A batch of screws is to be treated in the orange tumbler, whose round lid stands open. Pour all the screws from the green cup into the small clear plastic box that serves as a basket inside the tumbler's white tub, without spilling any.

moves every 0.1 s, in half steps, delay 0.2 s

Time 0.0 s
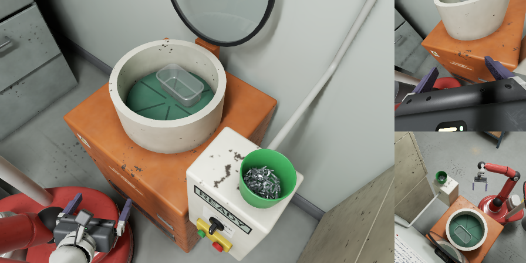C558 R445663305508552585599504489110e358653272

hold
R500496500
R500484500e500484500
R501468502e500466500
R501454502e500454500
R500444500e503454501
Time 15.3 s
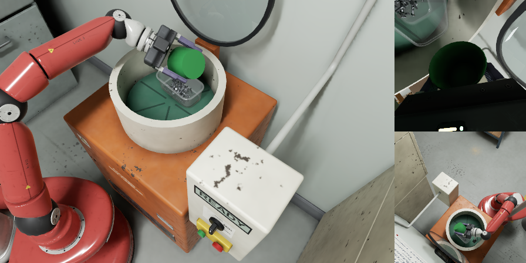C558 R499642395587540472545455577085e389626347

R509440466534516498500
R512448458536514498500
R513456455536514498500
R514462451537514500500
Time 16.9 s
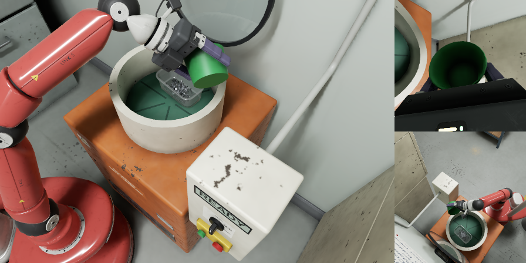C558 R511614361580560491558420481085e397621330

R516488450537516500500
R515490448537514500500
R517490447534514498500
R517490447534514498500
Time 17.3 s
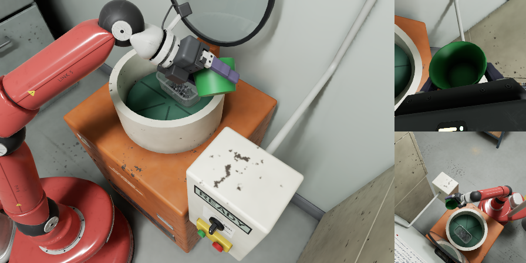C558 R515612351579561497553428455085e398620325

R517490449536514498500
R518490446536514498500
R518490445537514500500
R519490442537514500500
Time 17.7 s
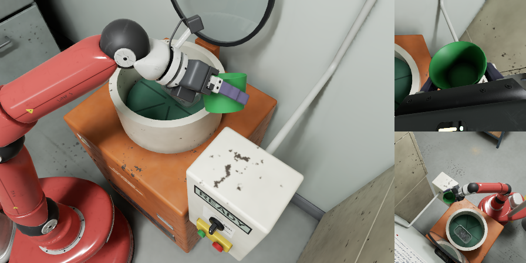C558 R519610340580560505547443433085e399620321

R521490441534516498500
R520492439534516498500
R521494437536514498500
R523494431536514498500
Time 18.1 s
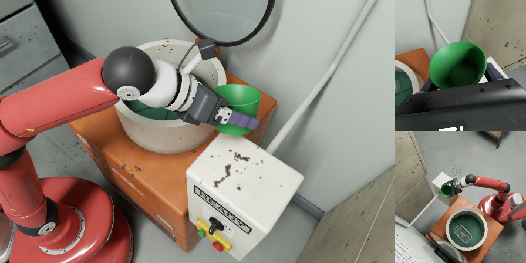C558 R523608328581557512539463416085e401620318

R524496429537514500500
R525500426534514498500
R524504424530514498500
R523514431519508498500
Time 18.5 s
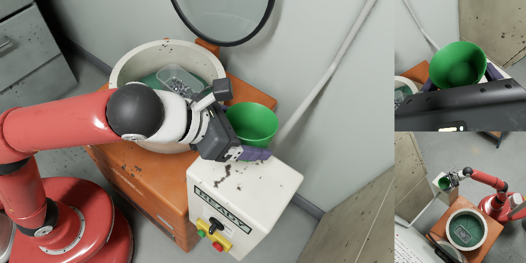C558 R529608313583553518528489405085e406621315

R519524442
R511532460
R504532479
R501524491
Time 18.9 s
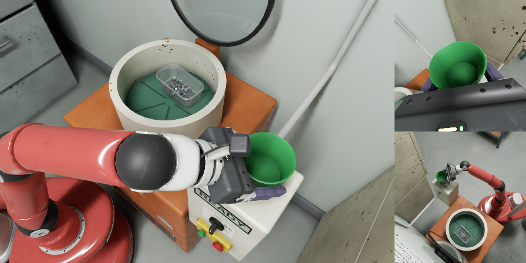C558 R534612299584550520523500403085e410622312

R498518496
R497510499
hold
hold
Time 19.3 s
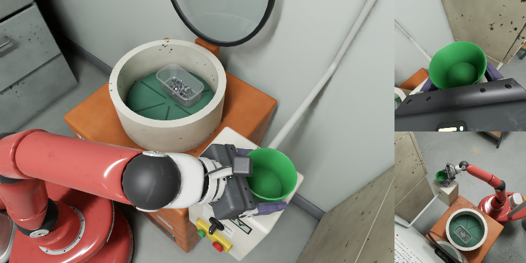C558 R534617298584550520523500403085e409621312

hold
R499500498500500500525
hold
hold
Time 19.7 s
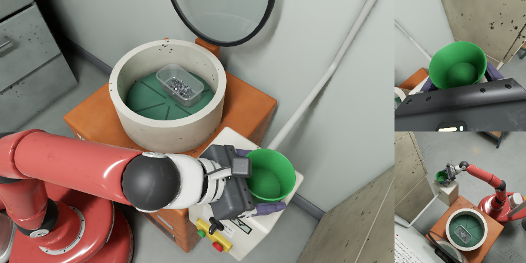C558 R534617298584550520523500403085e408621312

R497498499
hold
hold
R492494497
R480488493
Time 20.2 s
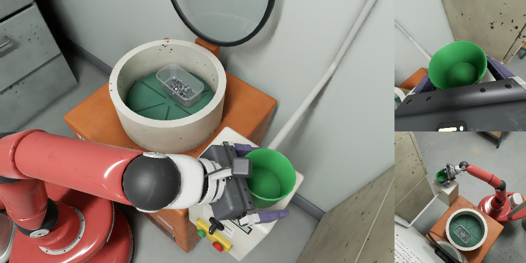C558 R534617298584550520523500403110e408621312

R465478489
R451468486
R439462485
R433456485501500502500
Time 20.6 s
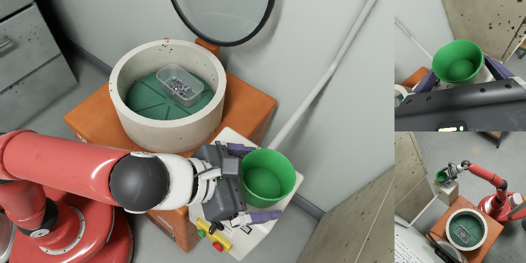C558 R528613296585550520523500403110e403620310

R435456484
R441458484
R450466489
R459470491
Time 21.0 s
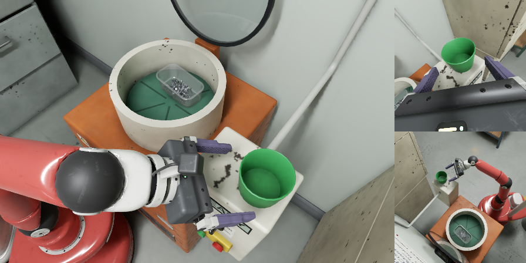C558 R516605293584550520523500403110e396618307

R473480494
R487490495
hold
hold
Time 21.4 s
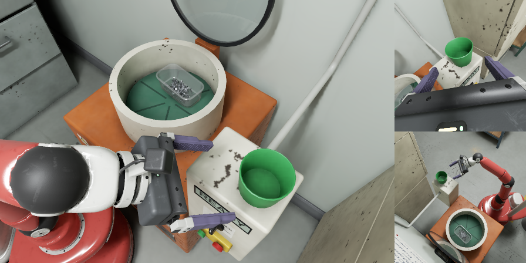C558 R509600292584550520523500403110e391618305

hold
hold
hold
hold
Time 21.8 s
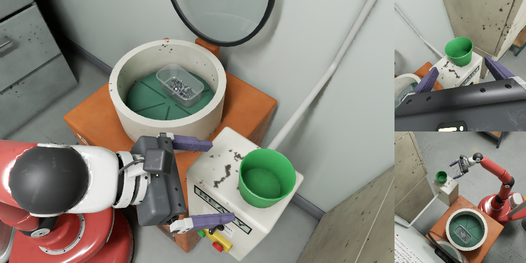C558 R509600292584550520523500403110e390618305

hold
R497498499
hold
hold
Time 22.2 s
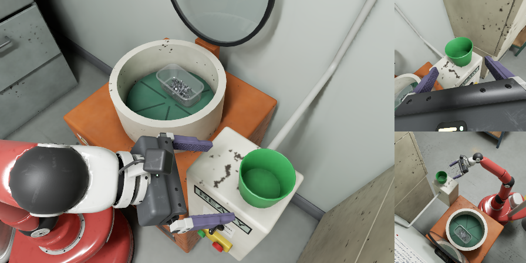C558 R509600292584550520523500403110e390618305

done
